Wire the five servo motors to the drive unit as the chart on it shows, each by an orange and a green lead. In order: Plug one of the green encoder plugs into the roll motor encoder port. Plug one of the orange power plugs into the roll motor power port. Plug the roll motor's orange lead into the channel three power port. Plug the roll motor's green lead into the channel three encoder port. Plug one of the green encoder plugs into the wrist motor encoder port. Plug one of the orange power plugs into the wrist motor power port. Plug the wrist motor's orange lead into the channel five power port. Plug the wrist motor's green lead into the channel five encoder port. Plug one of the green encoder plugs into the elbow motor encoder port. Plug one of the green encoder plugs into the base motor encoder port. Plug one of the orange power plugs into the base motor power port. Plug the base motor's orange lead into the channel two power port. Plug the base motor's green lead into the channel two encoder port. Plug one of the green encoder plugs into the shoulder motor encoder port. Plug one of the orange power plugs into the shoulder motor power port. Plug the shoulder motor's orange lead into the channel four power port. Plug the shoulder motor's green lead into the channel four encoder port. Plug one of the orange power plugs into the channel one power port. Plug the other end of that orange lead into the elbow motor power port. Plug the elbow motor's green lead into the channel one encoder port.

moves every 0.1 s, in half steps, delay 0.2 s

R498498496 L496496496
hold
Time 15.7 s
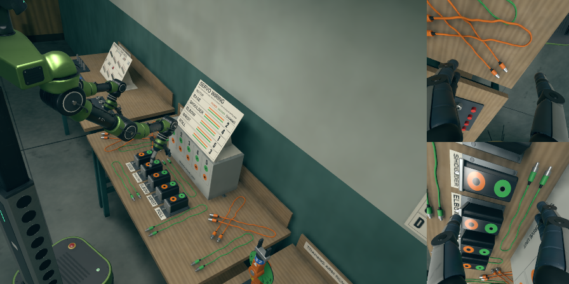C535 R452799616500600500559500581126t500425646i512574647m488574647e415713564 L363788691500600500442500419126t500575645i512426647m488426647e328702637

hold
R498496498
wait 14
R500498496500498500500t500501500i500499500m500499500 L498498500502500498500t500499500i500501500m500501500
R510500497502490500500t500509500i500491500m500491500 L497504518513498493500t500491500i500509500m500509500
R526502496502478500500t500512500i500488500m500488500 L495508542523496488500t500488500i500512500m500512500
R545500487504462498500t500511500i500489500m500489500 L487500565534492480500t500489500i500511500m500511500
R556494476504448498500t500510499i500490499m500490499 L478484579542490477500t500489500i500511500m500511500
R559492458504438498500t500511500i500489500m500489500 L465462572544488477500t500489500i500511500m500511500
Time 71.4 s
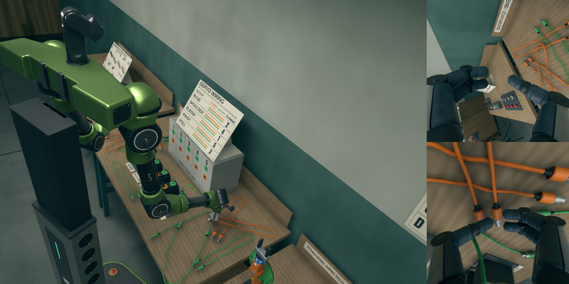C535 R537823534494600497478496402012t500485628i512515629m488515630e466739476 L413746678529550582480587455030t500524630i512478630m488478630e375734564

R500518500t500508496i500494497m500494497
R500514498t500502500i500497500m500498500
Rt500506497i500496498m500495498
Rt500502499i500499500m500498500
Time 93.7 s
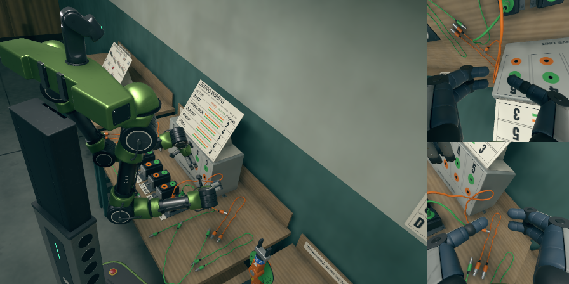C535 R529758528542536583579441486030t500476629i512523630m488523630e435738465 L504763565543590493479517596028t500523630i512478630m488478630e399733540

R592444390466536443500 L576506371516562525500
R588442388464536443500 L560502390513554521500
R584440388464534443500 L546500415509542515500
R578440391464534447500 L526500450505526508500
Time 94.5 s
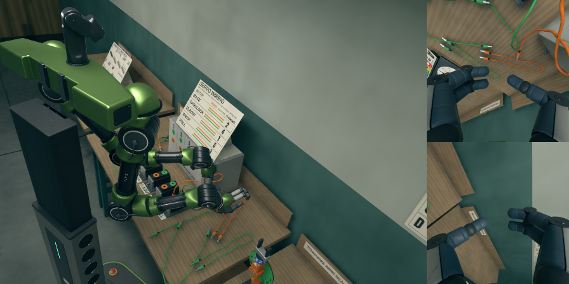C535 R562739491587519545522402498030t500476629i512523630m488523630e435738470 L523766533516598490530504595028t500523630i512478630m488478630e423719529

R509488481493508489500
hold
hold
R496500500
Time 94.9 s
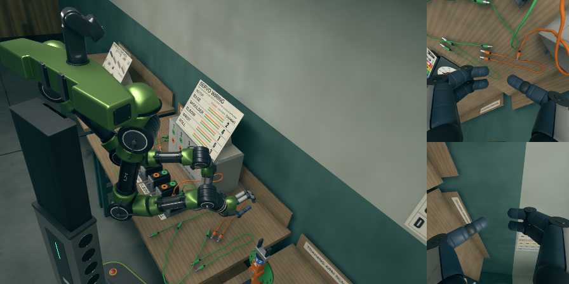C535 R567735484592512537510401505030t500476629i512523630m488523630e435738470 L523766533517598490530504595028t500523630i512478630m488478630e423719529

hold
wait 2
R496498500 L494496498
hold
R494496500
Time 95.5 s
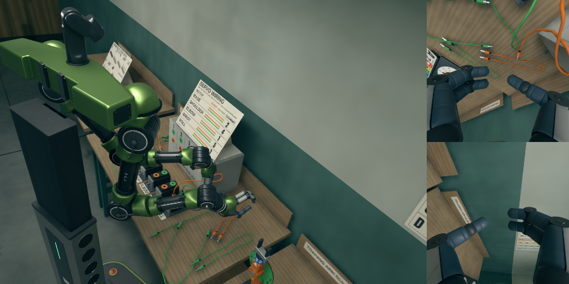C535 R567735484593511536510401505030t500476629i512523630m488523630e435738470 L523766533517598490530504595028t500523630i512478630m488478630e423719529

L496498500
hold
hold
B501500500
B508498500
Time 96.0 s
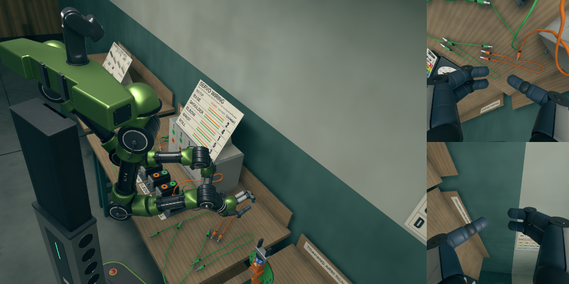C535 R567735484593511536510401505030t500476629i512523630m488523630e434738470 L523765533517598490530504595028t500523630i512478630m488478630e422720529

B520494500
B532490500
B541487500
R511506511 B545486500
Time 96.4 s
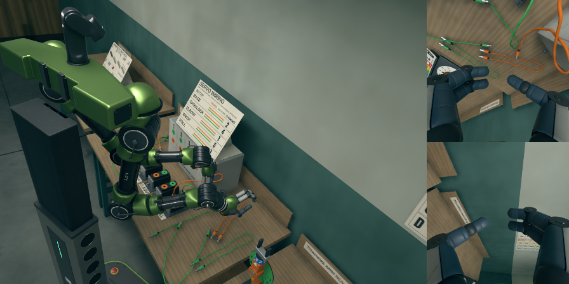C535 R568734485593511536510401505030t500476629i512523630m488523630e438738473 L525765535517598491530504595028t500523630i512478630m488478630e426720532

B542487500
B534490500
B523494500
B510497500
